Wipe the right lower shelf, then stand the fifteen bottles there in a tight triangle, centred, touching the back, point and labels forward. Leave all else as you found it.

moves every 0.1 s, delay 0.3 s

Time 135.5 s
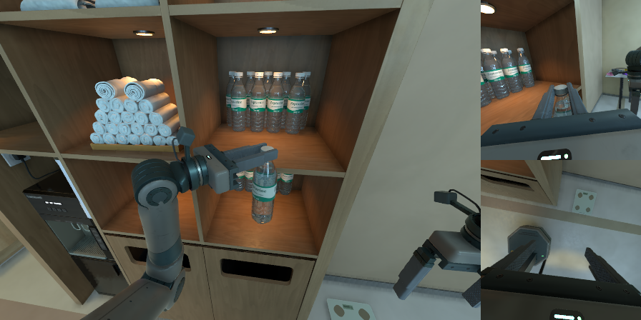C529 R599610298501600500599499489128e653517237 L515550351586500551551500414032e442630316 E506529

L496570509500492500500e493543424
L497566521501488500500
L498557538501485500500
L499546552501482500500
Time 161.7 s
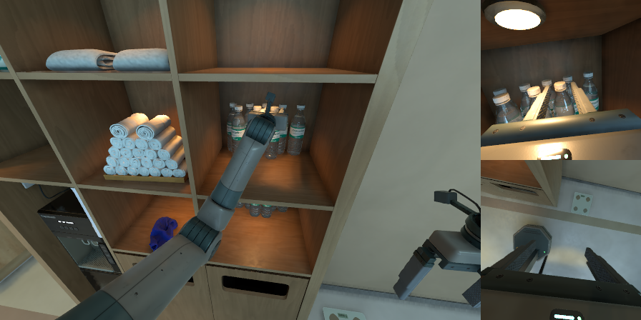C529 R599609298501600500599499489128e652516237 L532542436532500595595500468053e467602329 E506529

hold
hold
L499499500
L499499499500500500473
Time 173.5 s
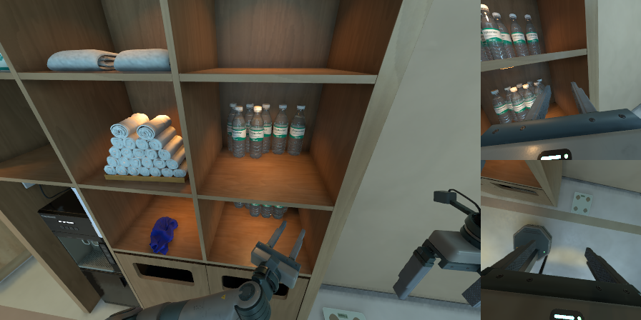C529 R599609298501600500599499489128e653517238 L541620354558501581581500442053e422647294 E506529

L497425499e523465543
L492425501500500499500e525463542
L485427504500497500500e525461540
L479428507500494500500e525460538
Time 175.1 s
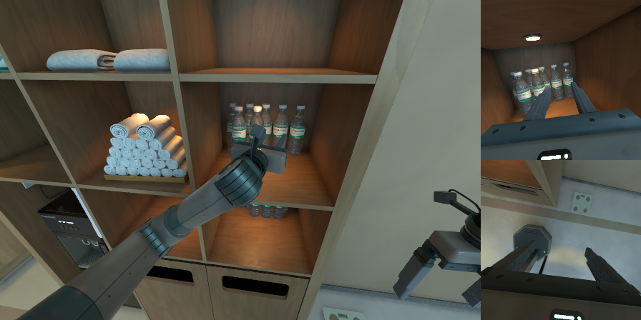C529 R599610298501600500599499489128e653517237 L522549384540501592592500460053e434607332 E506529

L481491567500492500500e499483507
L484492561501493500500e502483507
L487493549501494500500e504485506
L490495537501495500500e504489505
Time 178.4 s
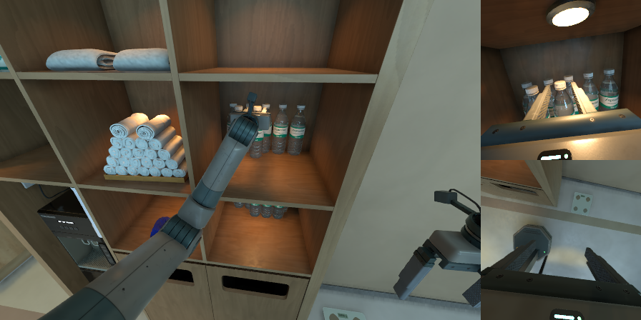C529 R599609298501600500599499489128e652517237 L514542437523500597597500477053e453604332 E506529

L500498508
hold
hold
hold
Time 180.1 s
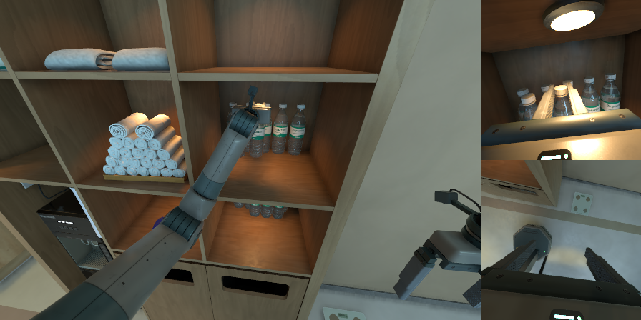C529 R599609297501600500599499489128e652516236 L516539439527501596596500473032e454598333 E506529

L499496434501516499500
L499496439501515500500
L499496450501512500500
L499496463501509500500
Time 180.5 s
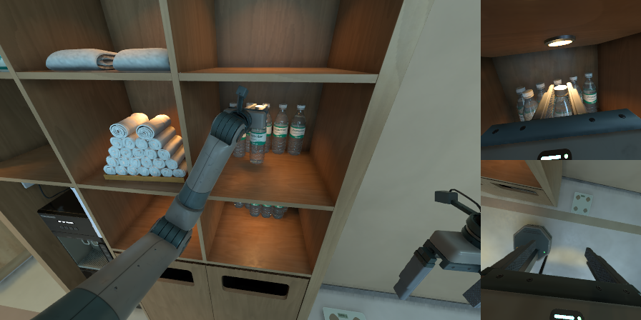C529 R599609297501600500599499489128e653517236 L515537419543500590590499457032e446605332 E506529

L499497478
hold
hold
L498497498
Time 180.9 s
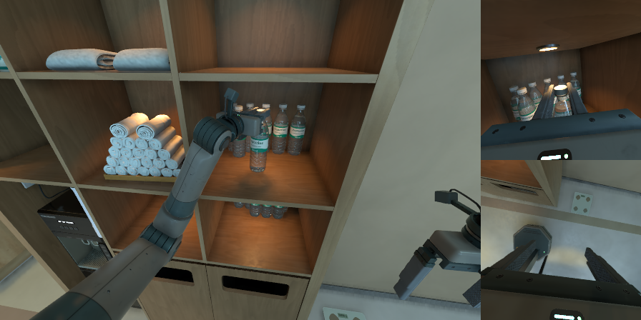C529 R599609298501600500599499489128e653517237 L515536405554500584584500446032e439608331 E506529

hold
hold
hold
L498497498
L498497498
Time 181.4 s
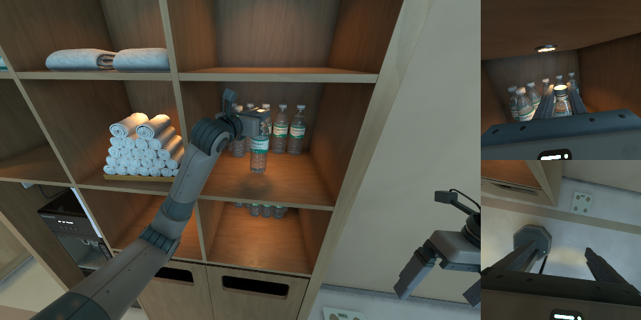C529 R599609298501600500599499489128e653517237 L515536403555500584584500445032e438609331 E506529

hold
L497497498
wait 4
L499497498e490495502
Le476487506
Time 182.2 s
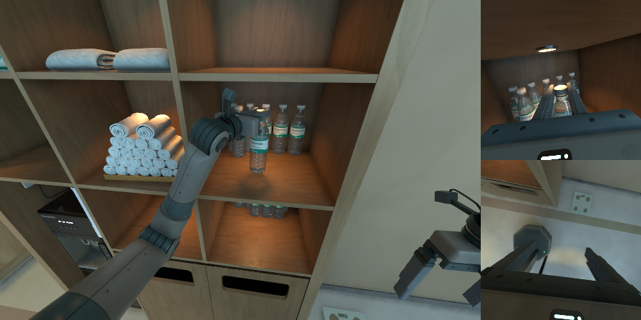C529 R599609298501600500599499489128e653517237 L515536403555500584584500445032e438609331 E506529

L499497498501501499500e463479509
Le456474510
Le455469510
L498498498500501500500e456464510
L498498498e459461509
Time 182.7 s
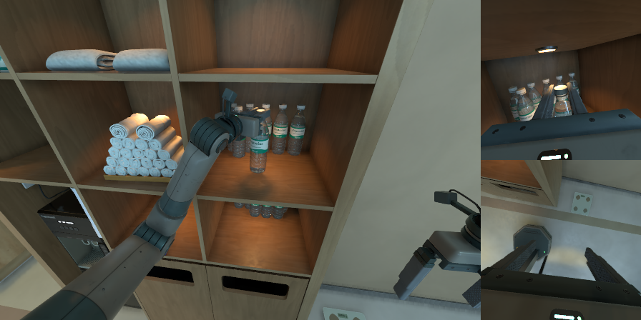C529 R599610298501600500599499489128e652517237 L515536403555499584584500445032e428604333 E506529

Le461460507
Le464460505
Le467458504
L497498494500501500500e471464502
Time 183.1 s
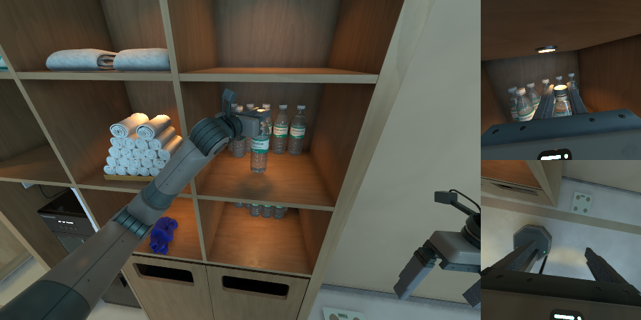C529 R599609297501600500599499489128e653517236 L516536403556499583583500444032e418595335 E506529

L497498486500503500500e478475500
L498497471500507500500
L498495455500511500500
L498494440500515500500
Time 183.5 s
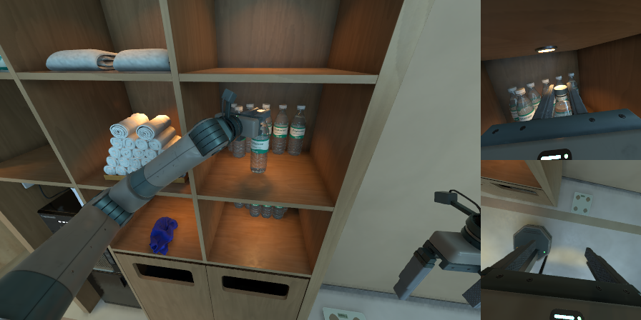C529 R599610298501600500599499489128e653517237 L515536403556499583583500444032e407583337 E506529

L498493429501517499500e470497489
L498494424501519499500e467496487
L498494421501519499500
L499499422500520500500
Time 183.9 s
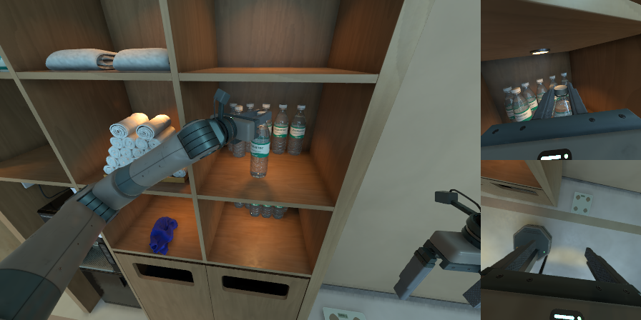C529 R599609297501600500599499489128e653517236 L515536391563500577577499437032e400579335 E506529

L499508425500519500500
L499523435500517500500
L499540450501513500500
L499555468501509499500
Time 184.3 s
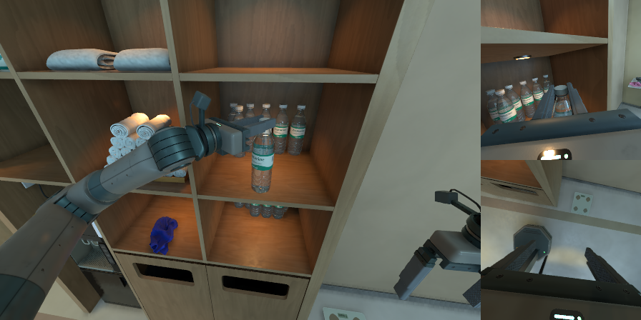C529 R599609298501600500599499489128e653517237 L515534368578499563563499422032e390578332 E506529

L500565485e484553471
L500570496500503499500e487557467
L500572501e489555465
L500572501e492553464
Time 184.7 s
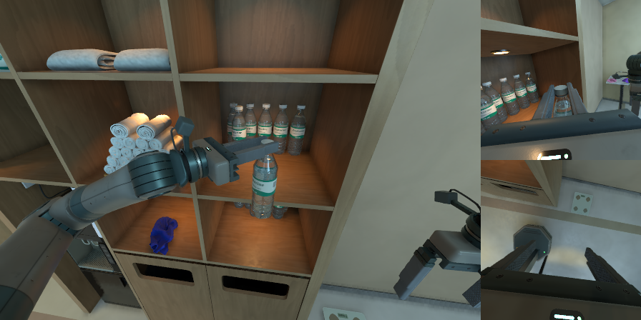C529 R599609298501600500599499489128e653517237 L515545351587500550550500413032e383586326 E506529

L500572501
L499572501
L499572500
L499573499
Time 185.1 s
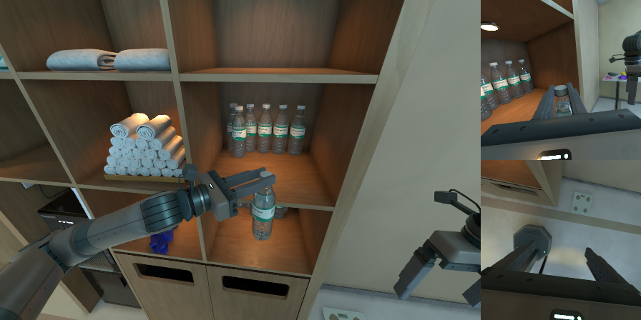C529 R599609298501600500599499489128e653517237 L515568350588499548548499412032e379604315 E506529

L499572498
L498571501500498500500
L496570508500496500500
L494565520501491500500
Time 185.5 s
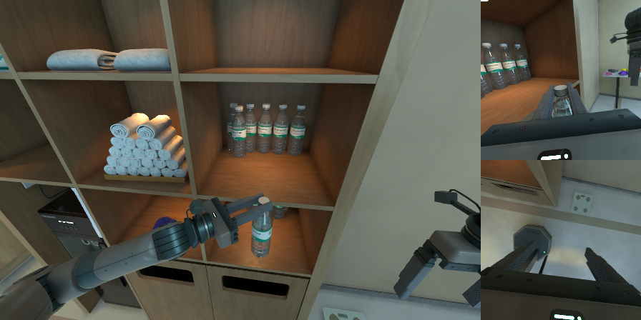C529 R599609298501600500599499489128e653517237 L515592351588499548548499412032e377619303 E506529

L491557536501486500500
L487545550501480500500
L485532560500477500500e546539476
L483520566500475500500
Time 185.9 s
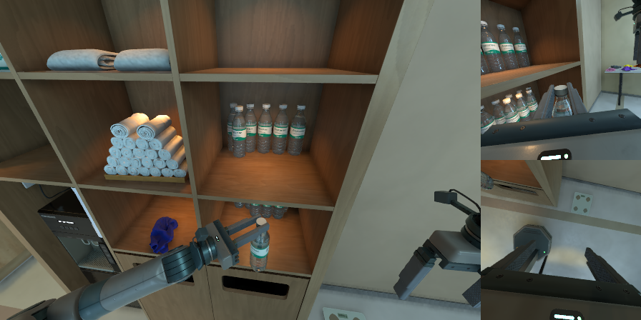C529 R599609298501600500599499489128e653517237 L515617355585499552552499415032e381636286 E506529

L482511569500474499500
L482506569501474499500
L482503569501474499500
L482502569501474499500
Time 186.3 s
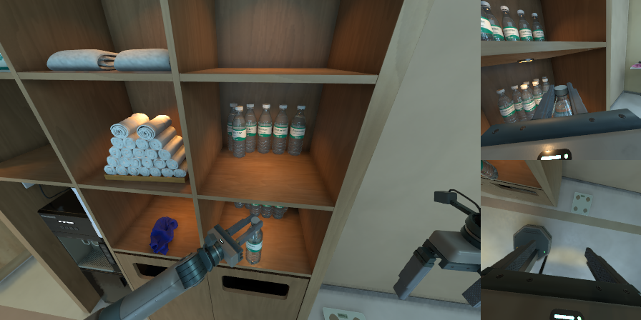C529 R599610298501600500599499489128e653517237 L511628371573499568568500427032e392645280 E506529

L481501569500474499500e582514505
L481501569501474498500e587508508
L481501569501474498500
L483501568501475498500
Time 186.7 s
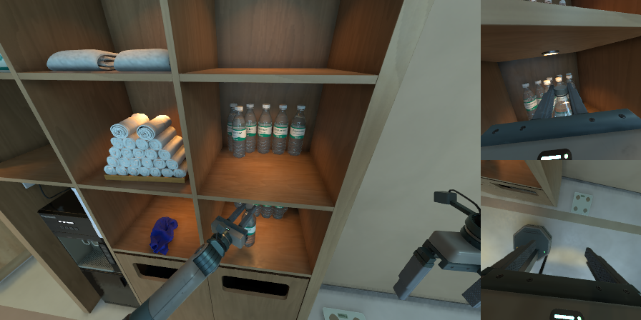C529 R599610298501600500599499489128e653517237 L506630394552498585586500448032e412654278 E506529

L487501568500477499500
L493503565500481499500e587472529
L501504561500487499500e566465538
L506503553500492499500e542464542
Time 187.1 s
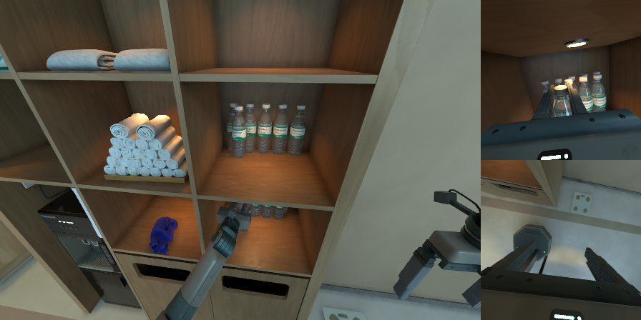C529 R599610298501600500599499489128e653517237 L500632416526496596596500473032e439655280 E506529

L508500544e522467542
L507498534e508472537
L505497524e501478530
L503498515e498484522
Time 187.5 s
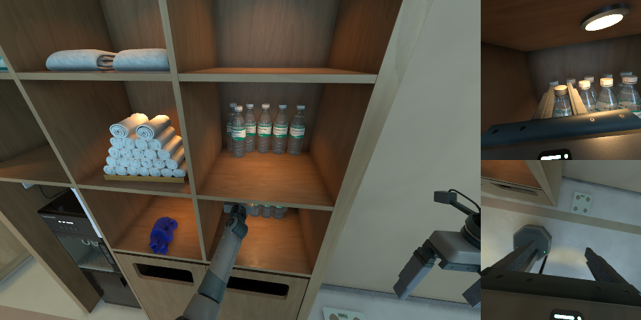C529 R599610298501600500599499489128e652516237 L499635436510497599600499490032e462647290 E506529

L501500506
L500499500
hold
hold
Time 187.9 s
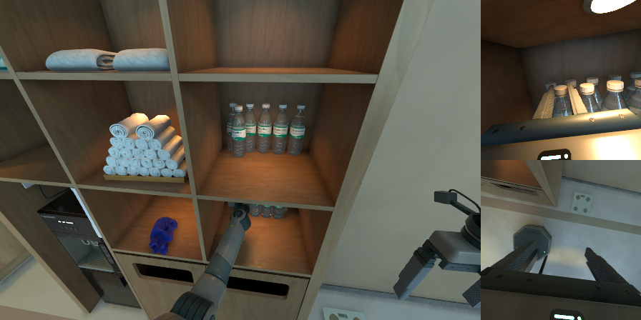C529 R599609297501600500599499489128e652517237 L501637446508497600600499492032e464639299 E506529

hold
hold
L499497499500500500500
hold
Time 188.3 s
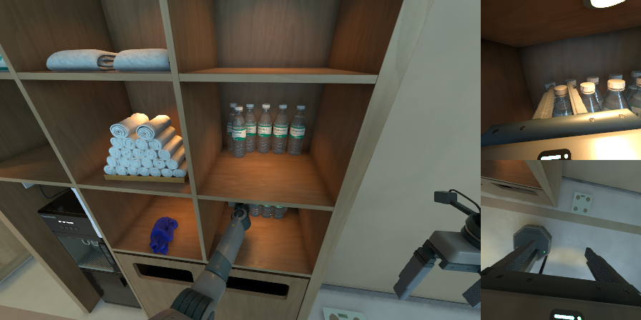C529 R599609298501600500599499489128e653517237 L502637447508497600600500492032e464639300 E506529

hold
hold
L499498498500500500514
hold
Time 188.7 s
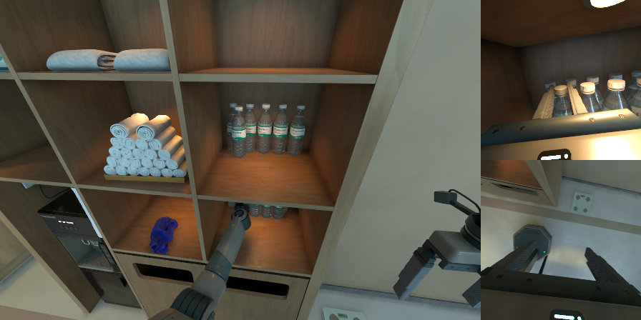C529 R599609298501600500599499489128e653517237 L502637447508497600600500492032e464639300 E506529

hold
hold
L497499495500500499500
L496498488
L496498476499501499507
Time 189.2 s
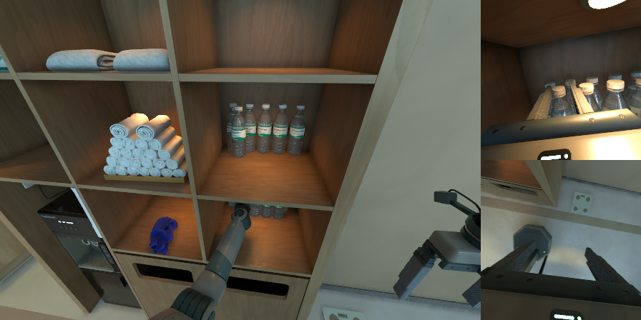C529 R599610298501600500599499489128e652517237 L502637447508497600600500492046e464639300 E506529

L497497459498501500500
L500495445498503500500
L507494434498505501500e471533457
L513493429499507500500e467530457
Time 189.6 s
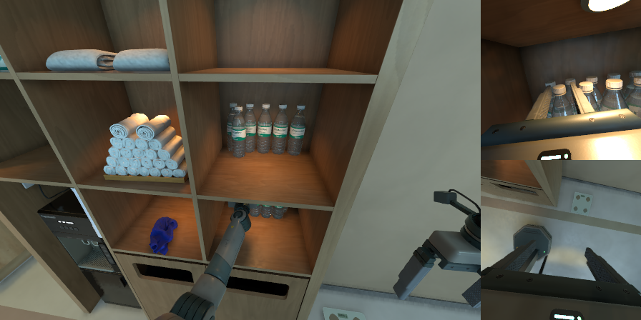C529 R599610298501600500599499489128e652516237 L501637444508498600600499492053e464641297 E506529

L517492427500509500500e468527458
L519492426500510500500e470524458
L519492426501510500500e472521458
L520492426501510500500e474518459
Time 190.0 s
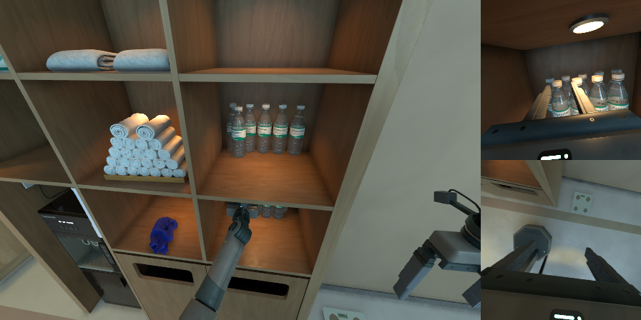C529 R599609298501600500599499489128e652517237 L503636426512500599599500488053e455651285 E506529

L519492426501510500500e476515459
L519492426501510500500e478513460
L519492427501510500500e479511461
L520490427501510499500e481509463
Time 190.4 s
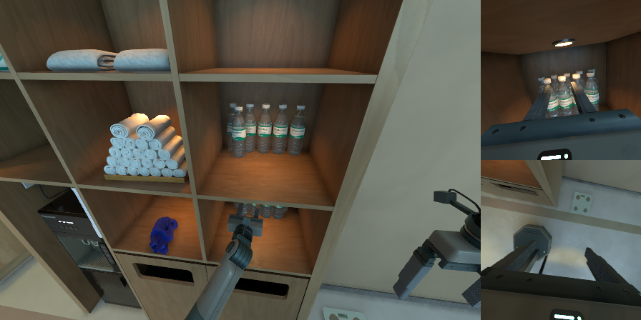C529 R599609298501600500599499489128e652517237 L509633402523500597597500477053e446659271 E506529

L521486429501510500500e483506468
L524478432500511500500e485504477
L527469438500512500500e489501491
L530459447500513499500e494499508
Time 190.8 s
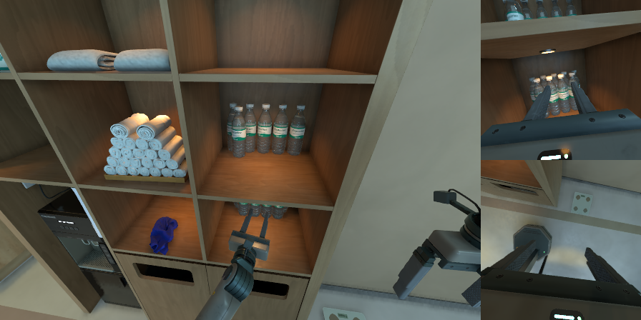C529 R599609298501600500599499489128e652516238 L516631379533500594594500467053e439663258 E506529

L532449458501513499500e502495527
L533440470501512499500e511491543
L533435481501512500500
L530432489500511500500
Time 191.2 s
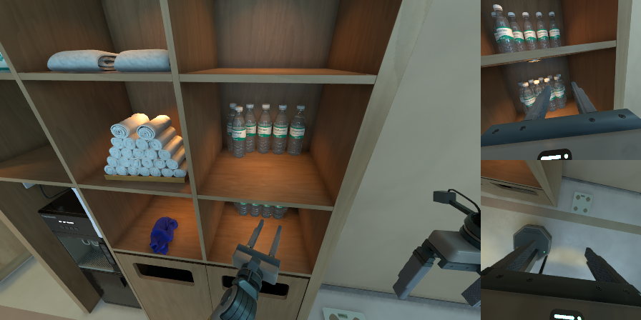C529 R599610298501600500599499489128e652516238 L524623359545500590590500455053e435664253 E506529

L523429494500509500500
L514427497
L503426499501502500500
L490427503501497500500e541467553
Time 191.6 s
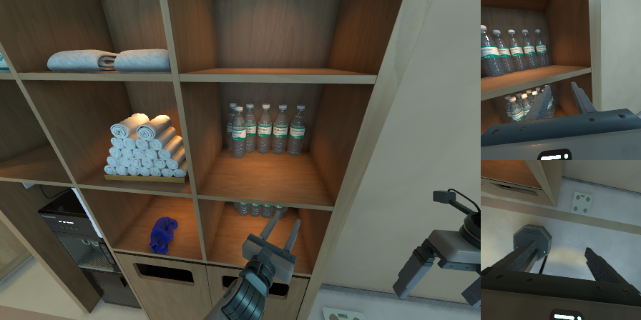C529 R599610298501600500599499489128e652516238 L535604352556500583583499444053e440660268 E506529

L476431509500492500500
L466435515500489500500
L460441524500486500500
L457447533500485500500
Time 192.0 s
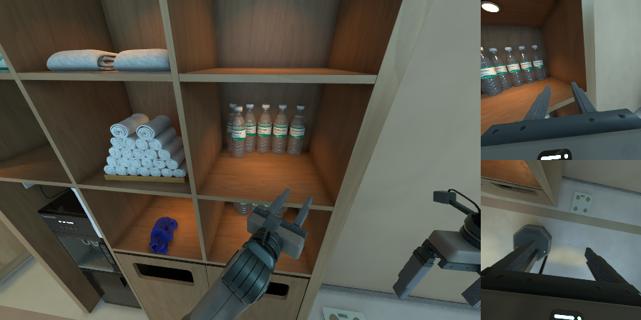C529 R599610298501600500599499489128e652516238 L537581352558500581581500442053e452652285 E506529

L457454543500484500500
L459461551500484500500e503466538
L462469558500485499500e496469534
L464475563500486499500
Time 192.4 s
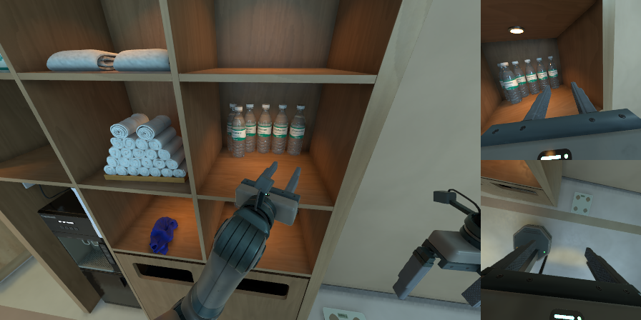C529 R599609298501600500599499489128e652516238 L527562359547500588588500453053e463640300 E506529

L466480566500486499500
L468484567500487500500
L469488568500487500500
L470490569501488500500
